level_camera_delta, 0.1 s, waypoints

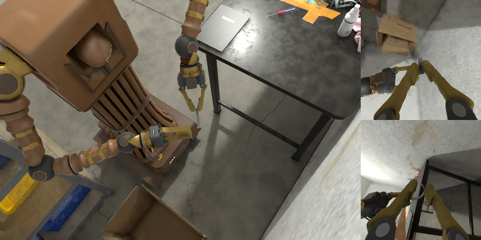R -128 862 341, 99 3 13, -2 100 -8, 18. L -92 840 424, 3 81 -59, 100 1 5, 8. Camera 1681, -16 90 41, 99 17 0

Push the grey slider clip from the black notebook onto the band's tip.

R500480430499499499500 L490540490501527491492
